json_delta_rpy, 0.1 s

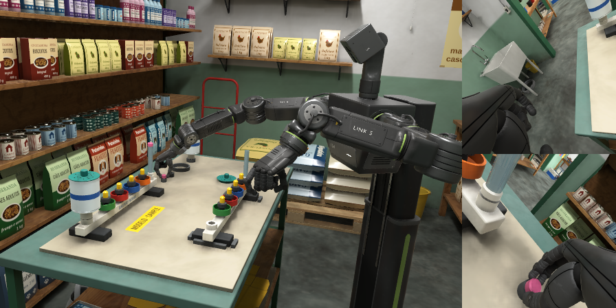R 703 -382 41, 0 0 -100, 96 -28 0, 15, tips 13 23 105, 20 50 106, 5 51 106, -9 33 55, -18 33 50. L 531 406 264, 0 0 -100, -98 -20 1, 28, tips 13 -11 90, 13 -67 92, 5 -37 62, -9 -34 55, -18 -33 50. Base. Camera 814 1207 598, -23 -93 -28, -97 23 5

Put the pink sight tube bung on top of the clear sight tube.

{"right": {"position": {"x": 0.0, "y": 0.0, "z": 2.3}, "grip": 0.01, "thumb": {"thumb_x": 0.0, "thumb_y": 4.7, "thumb_z": -0.7}, "index": {"index_x": 0.2, "index_y": 3.1, "index_z": -0.8}, "middle": {"middle_x": -0.2, "middle_y": -4.0, "middle_z": -0.9}}, "left": {"grip": 0.36}}
